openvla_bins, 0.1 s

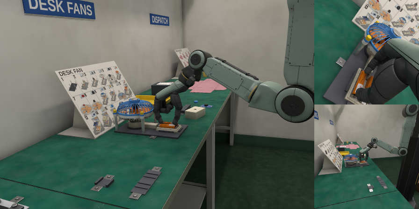R 41 61 963, 3 97 26, -93 -7 37, 23, tips 19 26 149, 20 85 150, 8 52 90, -13 48 80. Base. Camera 1156, -6 -97 -25

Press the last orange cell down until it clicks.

131 123 124 128 128 128 59 128 126 128 128 130 128 128 128 128 128 128 128 128 128 128
